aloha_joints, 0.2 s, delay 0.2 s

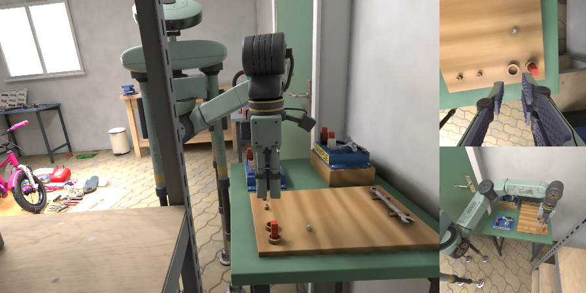R joints -67 113 82 85 67 100 -95, 726 184 935, -1 0 -100, 96 -29 0, 25. Torso joints 543. Base. Camera 1188 60 1177, -95 7 -31, 10 99 -9
[-1.164, 1.978, 1.426, 1.489, 1.165, 1.739, -1.662, 0.21, 0.543, 0.000, 0.000, 0.000]

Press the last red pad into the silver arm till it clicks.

[-1.059, 1.951, 1.510, 1.376, 1.206, 1.691, -1.782, 0.21, 0.543, 0.000, 0.000, 0.000]
